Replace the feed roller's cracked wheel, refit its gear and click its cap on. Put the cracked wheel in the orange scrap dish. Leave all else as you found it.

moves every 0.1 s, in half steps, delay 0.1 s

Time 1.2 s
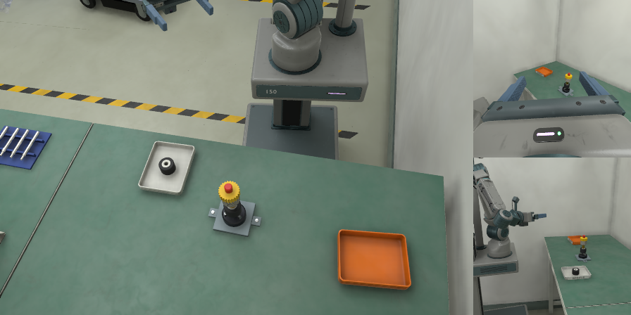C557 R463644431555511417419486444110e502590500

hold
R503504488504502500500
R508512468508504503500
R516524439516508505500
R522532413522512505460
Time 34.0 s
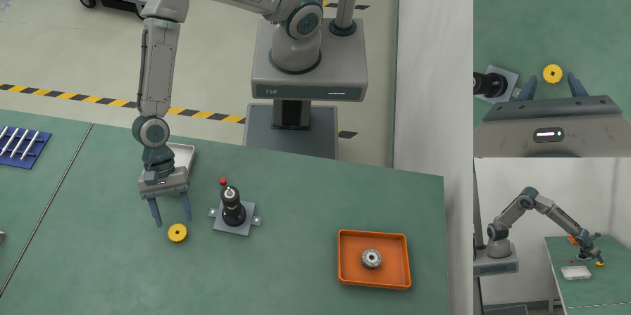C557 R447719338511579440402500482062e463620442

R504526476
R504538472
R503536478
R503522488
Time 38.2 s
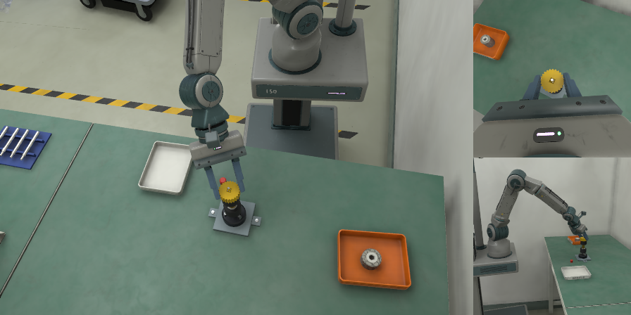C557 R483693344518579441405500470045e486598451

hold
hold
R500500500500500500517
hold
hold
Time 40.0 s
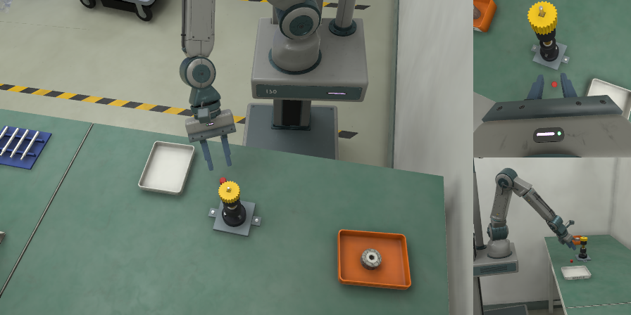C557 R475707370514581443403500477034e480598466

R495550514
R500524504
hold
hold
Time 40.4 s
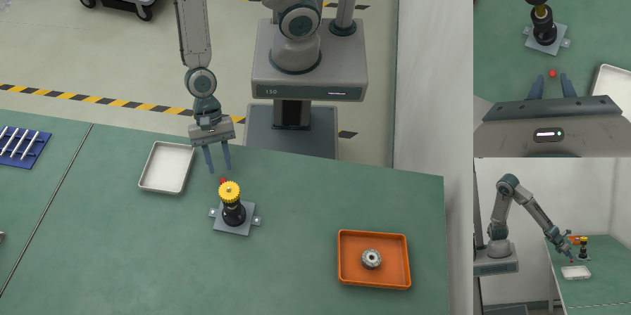C557 R474718374513581443402500478034e471604466

hold
R503512486
R506528474
R506538470
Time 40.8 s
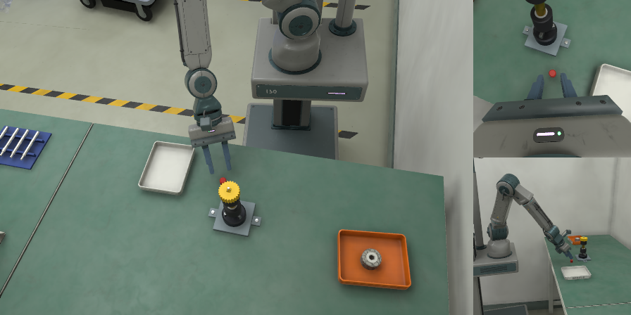C557 R474719374513581443402500478034e470605465

R503536478
R503524490
hold
hold
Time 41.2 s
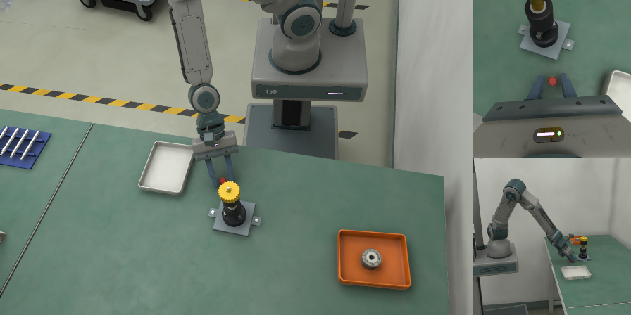C557 R475726369513581443402500478034e465610459

R500498500500500500466
hold
hold
hold
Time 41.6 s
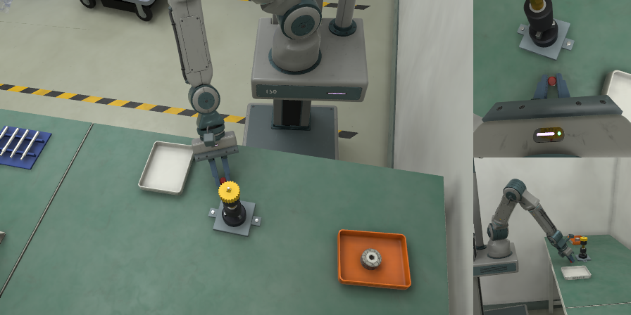C557 R475726369513581443402500478017e465610459

R500496500
R500478500
R500456500
R502424496500498500500e557450520
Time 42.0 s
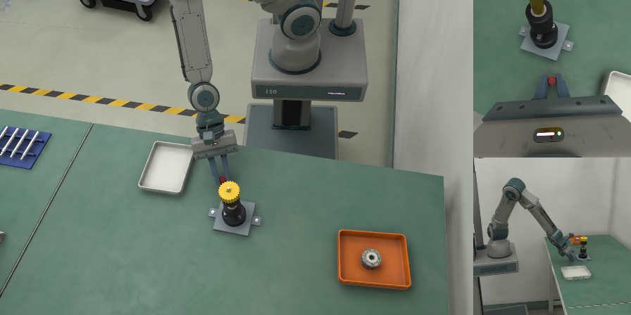C557 R475723369513581443402500478017e467609459

R505400490500496500500
R507390480500494500500
R512390471500494500500
R515396455500494500500
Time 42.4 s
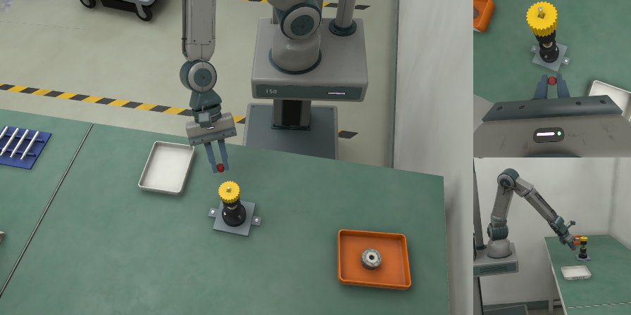C557 R476703366514581444403500476017e482597463

R520404441500494500500
R525424424500494500500
R526446416
R523480429498496500500e489514459
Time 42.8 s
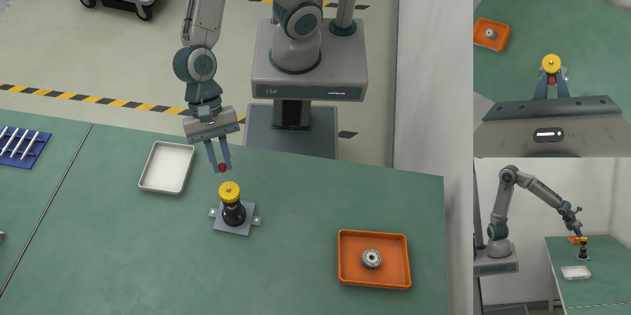C557 R480684353516582445404500472017e494592459

R515506451e480518467
R506512476e485512481
R503506492500500500500
hold
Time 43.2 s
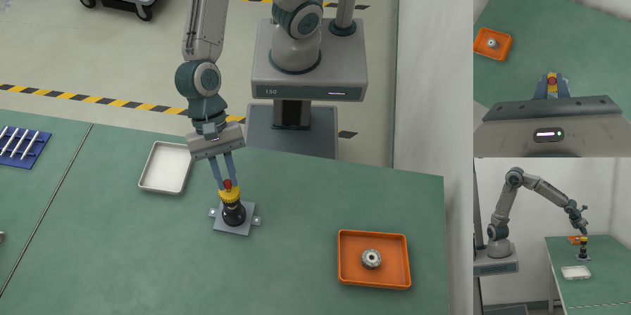C557 R483684344517581444404500470017e492595452

hold
R500508500
R500514500
R498518500
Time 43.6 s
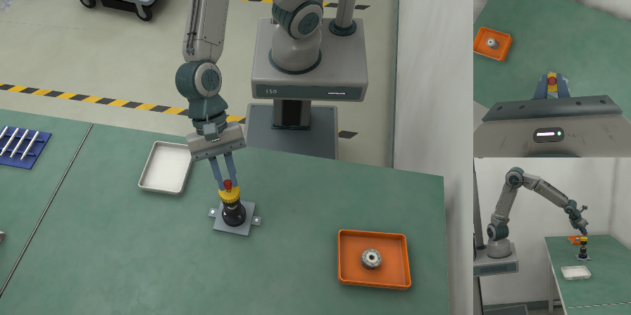C557 R483685344517581445404500470017e492595452

R500520500
R500520500
R500522500
R500518500
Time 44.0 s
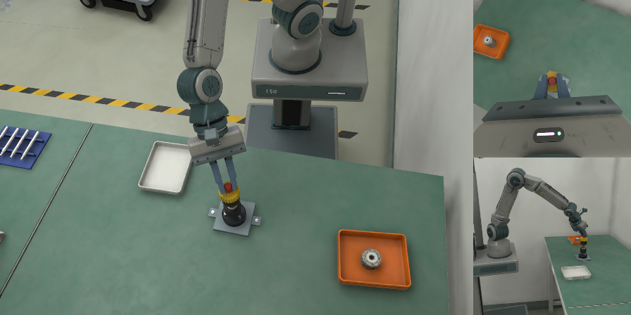C557 R483689344517581445405500470017e490596450

R500522500
R500524500
hold
hold
R500508500
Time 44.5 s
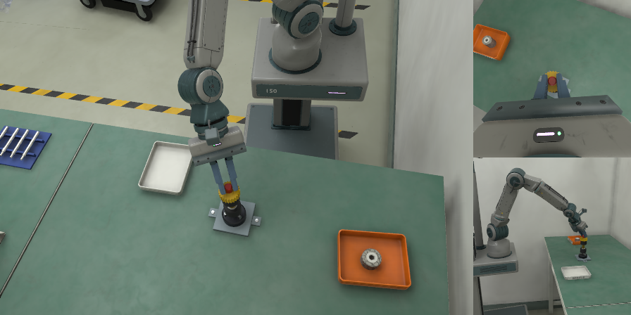C557 R483689344517581443404499470017e489596450

R500498500
R500496500
R500494500
hold
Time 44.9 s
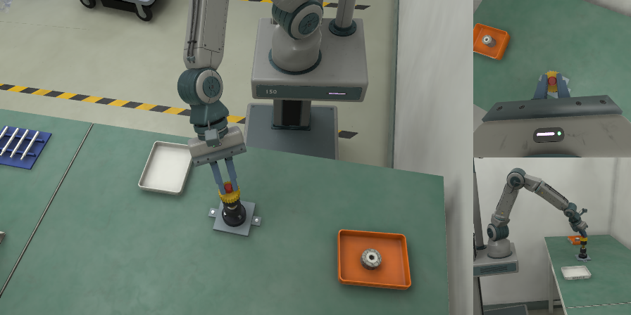C557 R483689344517582445404500470017e490596450

hold
R500500500
hold
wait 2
R500500500500500500500
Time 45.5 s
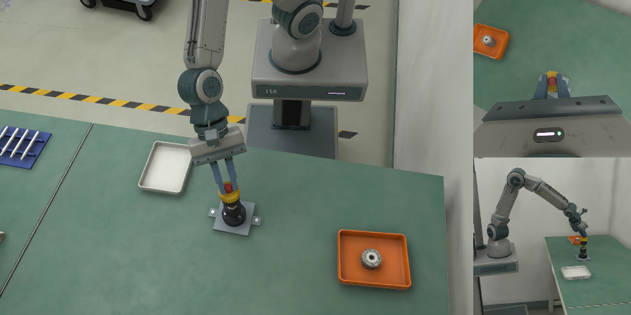C557 R483689344517581444405499470017e490596450

hold
hold
hold
R500500500500500500517
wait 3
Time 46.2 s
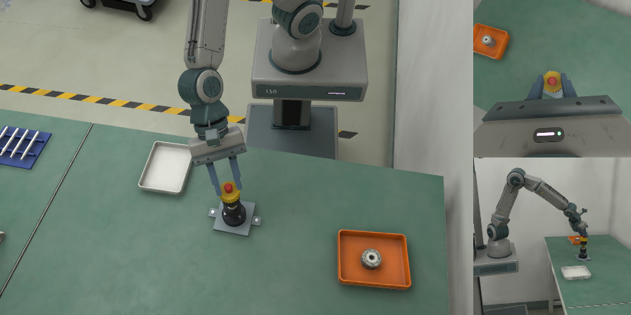C557 R483689344517581444405499470034e490596450

R500496500
R500476500500500498500
R498454504
R495430520
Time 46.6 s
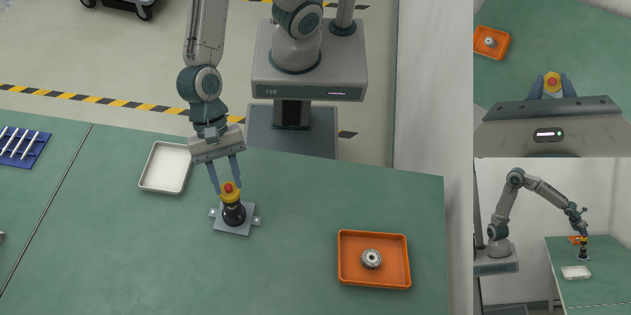C557 R483686344517581444404500470034e491596451

R490414535
R484410551
R482420555
R485440545
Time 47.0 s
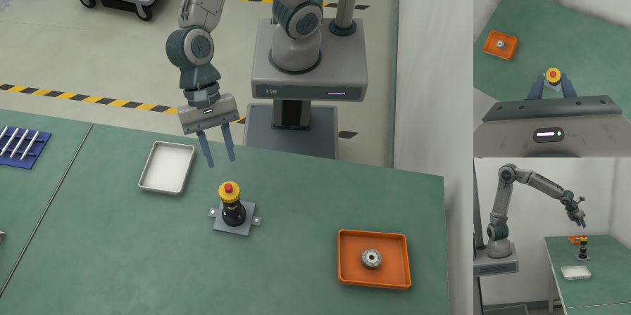C557 R480669352517581444404500471034e500590459

R490460529
R495482514
R498494504
hold
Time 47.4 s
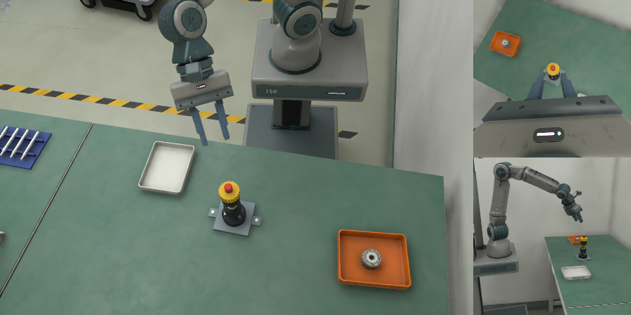C557 R478661358517581444404500471034e507587465

hold
hold
hold
hold
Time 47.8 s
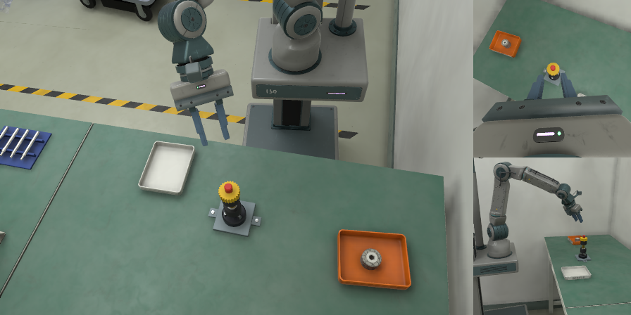C557 R478661357517581444404500470034e507587465

hold
hold
hold
hold
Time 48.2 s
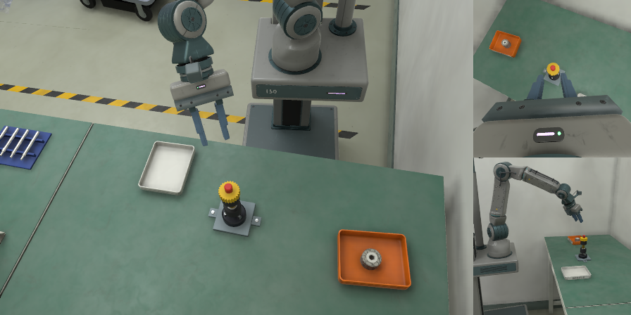C557 R478661357517581444404500470034e507587464

done
